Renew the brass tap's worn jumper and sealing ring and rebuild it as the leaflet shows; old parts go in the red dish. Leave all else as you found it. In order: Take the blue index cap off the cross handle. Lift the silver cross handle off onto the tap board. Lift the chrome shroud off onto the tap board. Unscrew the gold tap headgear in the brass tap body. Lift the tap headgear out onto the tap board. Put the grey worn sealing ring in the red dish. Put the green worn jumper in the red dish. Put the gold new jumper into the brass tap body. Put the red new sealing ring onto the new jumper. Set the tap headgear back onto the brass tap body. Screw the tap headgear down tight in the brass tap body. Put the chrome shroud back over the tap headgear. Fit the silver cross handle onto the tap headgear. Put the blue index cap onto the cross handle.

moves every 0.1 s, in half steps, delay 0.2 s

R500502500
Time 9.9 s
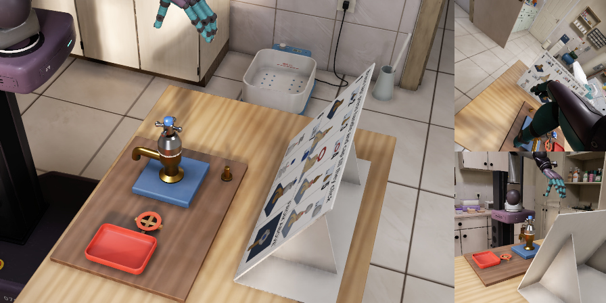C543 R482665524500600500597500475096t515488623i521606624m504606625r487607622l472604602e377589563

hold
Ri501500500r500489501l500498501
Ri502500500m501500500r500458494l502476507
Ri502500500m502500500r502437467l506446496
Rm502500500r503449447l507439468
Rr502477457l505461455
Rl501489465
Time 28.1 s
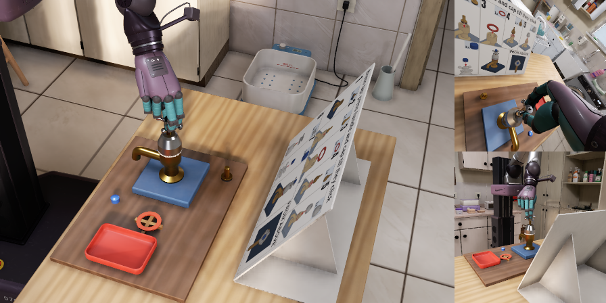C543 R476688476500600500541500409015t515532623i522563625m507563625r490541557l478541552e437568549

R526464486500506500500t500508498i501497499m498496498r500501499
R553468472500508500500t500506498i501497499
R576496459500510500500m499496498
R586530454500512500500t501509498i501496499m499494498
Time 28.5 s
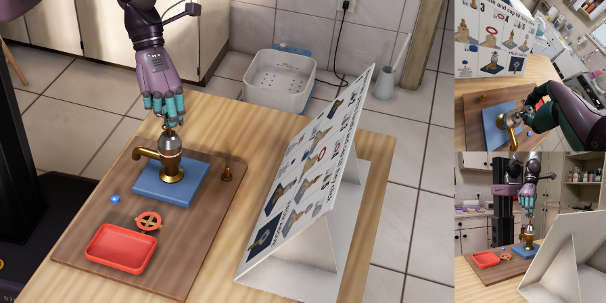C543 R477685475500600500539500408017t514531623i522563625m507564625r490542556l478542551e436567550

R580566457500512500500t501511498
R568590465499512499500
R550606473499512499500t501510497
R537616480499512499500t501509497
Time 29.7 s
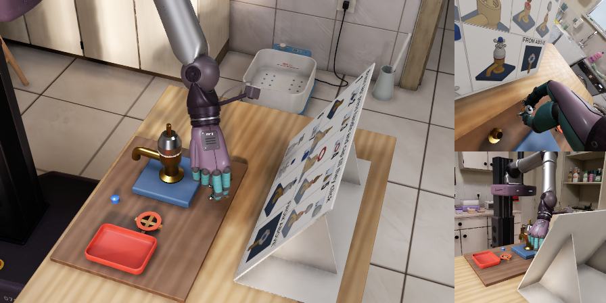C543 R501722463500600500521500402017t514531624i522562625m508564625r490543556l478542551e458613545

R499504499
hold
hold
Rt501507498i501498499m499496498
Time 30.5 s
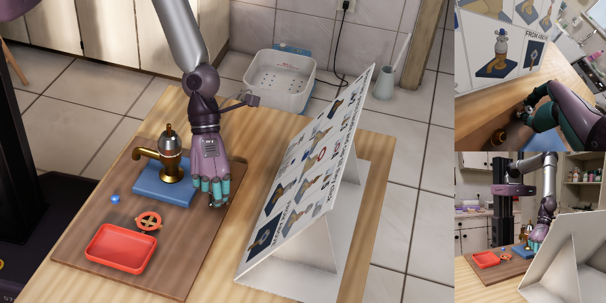C543 R501727463500600500519500402018t514530624i522562625m508564625r490543556l478542551e459616545

Rt501491500i501511500m499510500r500500503l501498502
Rt501493500i501510500r500499504l500499503
Rt501496500i501505500m499504500r500498507l501498506
Rr500499504
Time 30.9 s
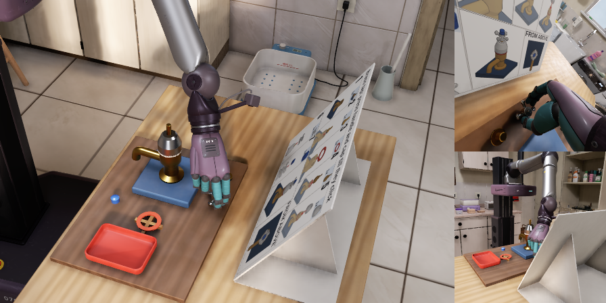C543 R501727463500600500519500402033t514523624i523570625m507572625r490542557l478541552e459616545

Rm500499500r499500504l500500502
R499496501r500500502l500500502
R499476501r500500502
R496450502500502500500t500494500i500506500m500506500r500500502l501499502
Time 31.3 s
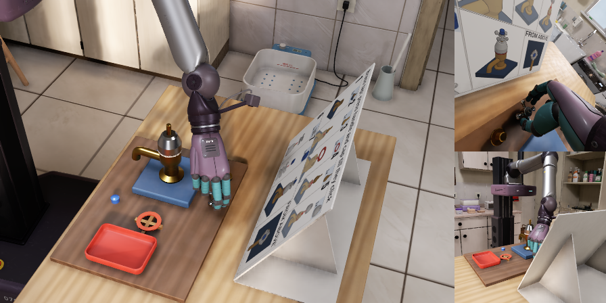C543 R501727463500600500519500402037t515520624i523573625m507573625r490541563l478540557e459616545

R485422508500504500500t500488500i500512500m500512500
R469404515500508500500r500499501l500500501
R456396524500512500500r500499501
R445398531500512500500
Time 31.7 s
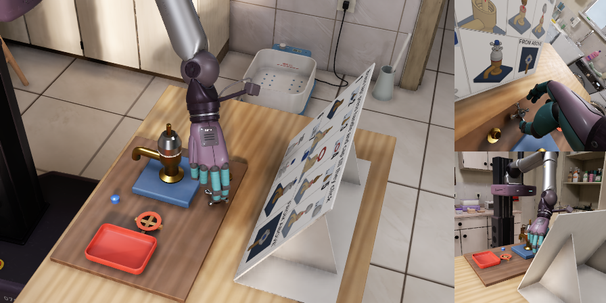C543 R499718464500600500518500402053t515513624i523581625m507581625r490541565l479539559e458610547

R436404537501514501500
R429408538501512501500
R428414540501514501500
R428424540500512500500e459420547
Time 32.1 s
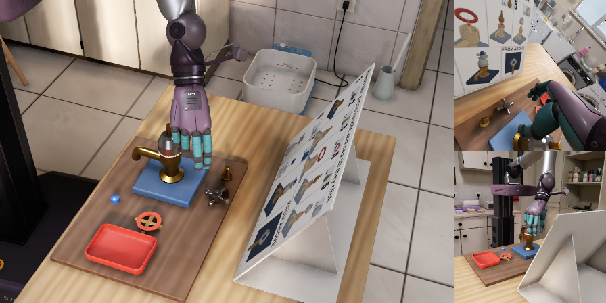C543 R492702468501600499511499401061t515509624i523585625m507585625r490540566l478539559e454593554

R435446535500514500500
R447468528500512500500
R467488515
R485498508501504501500
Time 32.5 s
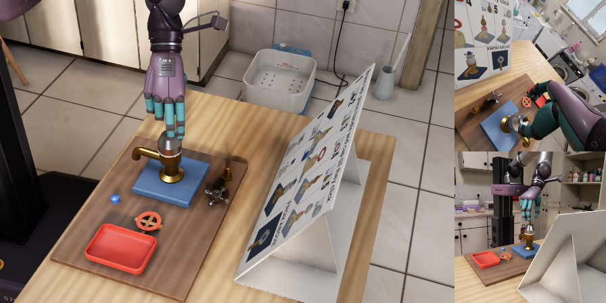C543 R480689475501600500504500400061t515509624i523585625m507585625r490540566l478539559e447579563

hold
hold
hold
R497520500
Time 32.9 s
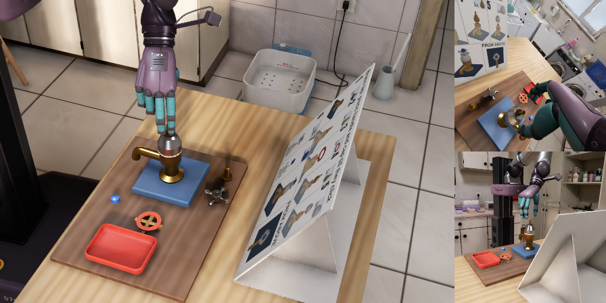C543 R476687477500600500500500400061t515509624i523585625m507585625r490540566l478539559e446577565

R497542500
R497568500
R497580500
R497576500
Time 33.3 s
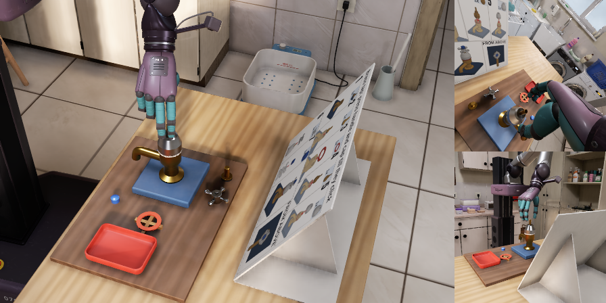C543 R476691477500600500500500400061t515509624i523585625m507585625r490540566l478539559e447579565

R497562500
R497536500
R499518501
hold
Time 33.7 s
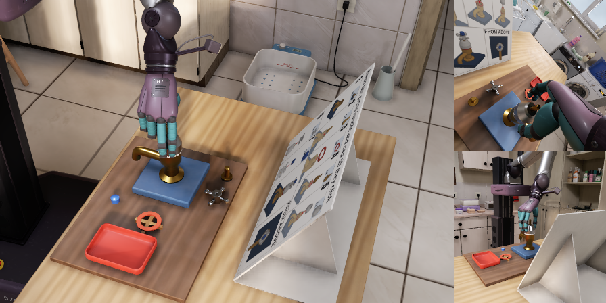C543 R476702477500600500500500400061t515509624i523585625m507585625r490540566l478539559e452588563

Rt500507500i500494500m500494500
Ri500488500m500489500
hold
Rt500504500i500495500m500495500
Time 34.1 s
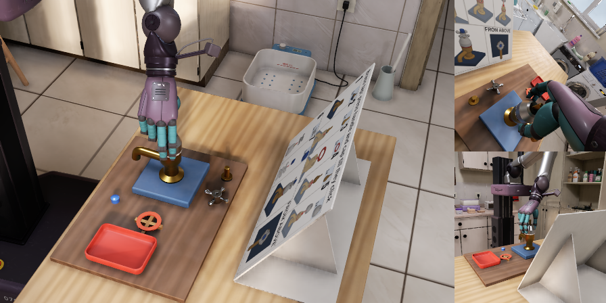C543 R476704477500600500500500400055t515512624i523582625m507582625r490540566l478539559e453590563

Rt500502500i500499500m499500500
Rt501509499i500497499m500497499r500500498l501500499
Rt501516498i499494499m500494498r500500497l501500497
Rt501517497i499492499m500492498
R497498500t501518497i499490499m500491498r500500497l501500497
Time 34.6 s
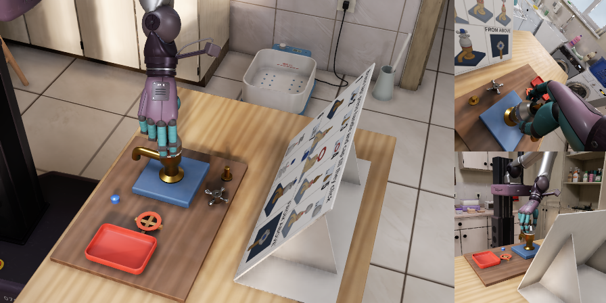C543 R476704477500600500500500400045t515515624i524575625m506576625r490540566l479539559e453590563

R497484500m500490498r500500497
R497464500l501500498
R499434499499504501500i499490498r500500497l500500498
R499408499499506501500
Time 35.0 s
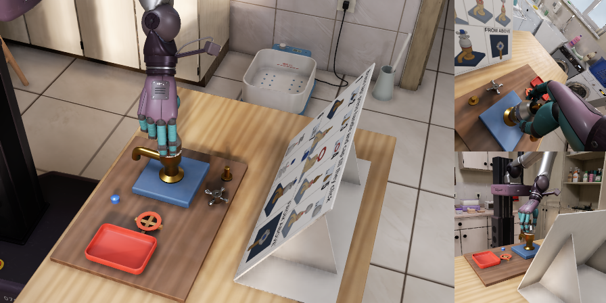C543 R476703477500600500500500400043t515516624i524575626m507575625r490540561l479539555e453589563

R500386494500506500500r500501497l500500498
R501378484500506500500
R507394454500506500500
R517424423500508500500r500501498l500501499
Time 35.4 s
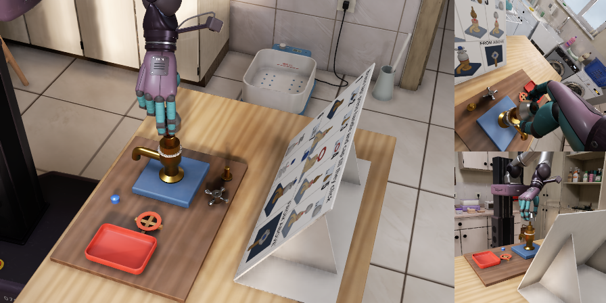C543 R476687476500600500497500400043t515516624i524574625m507574625r490540558l479539553e448580566

R521474397500508500500
R524520386500508500500
R521560389500506500500r499501499l500501499
R520580396500506500500
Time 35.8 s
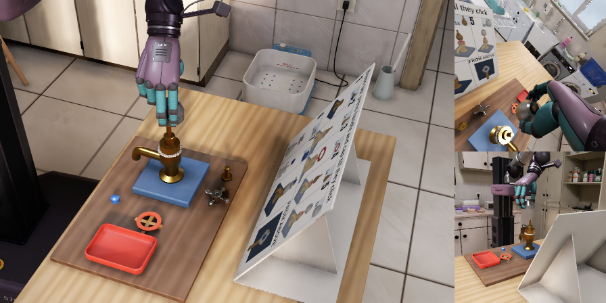C543 R478675466500600500493500400043t515516624i524574625m507574625r490541557l479540552e444575560

R518594407500506500500
R518604416499506499500
R515612424499506499500
R513618436500506497500
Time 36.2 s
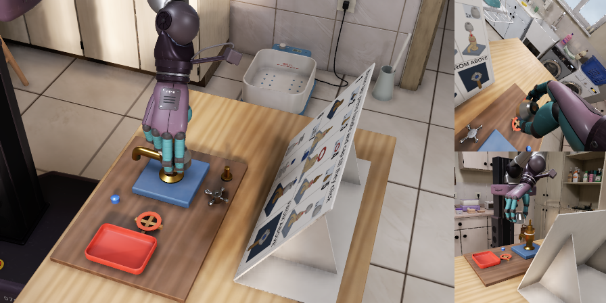C543 R482686447499600500489500401043t515516624i524574625m507574625r490542556l478541551e450589543

R509624446500508497500
R508626456499508499500
R506622467499506499500
R504612481499506499500
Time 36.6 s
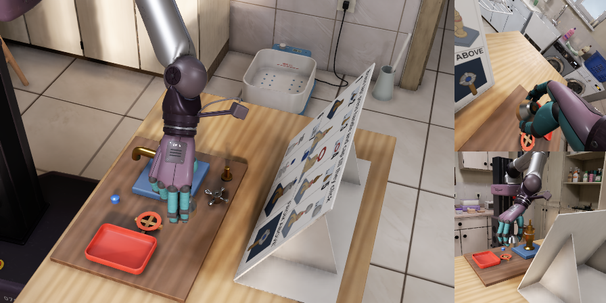C543 R485709434499600500484500401043t515516624i524574625m507574625r490542556l478541551e452608531

R501586490
R500560497
R497530500499502499500
hold
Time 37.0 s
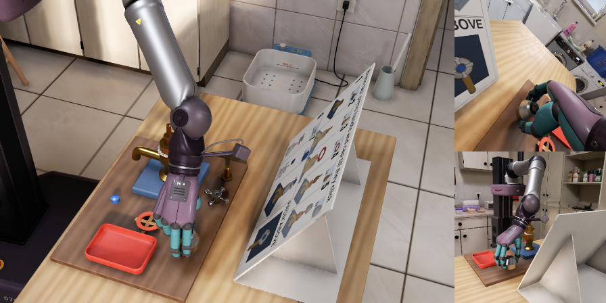C543 R486727431499600500481500402043t515516624i524574625m507574625r490542556l478541551e451627524

hold
R499502501
hold
Rt500513498i499493499m500494498r500501500l500501500
Rt500505500i500498500m500498500l500501500
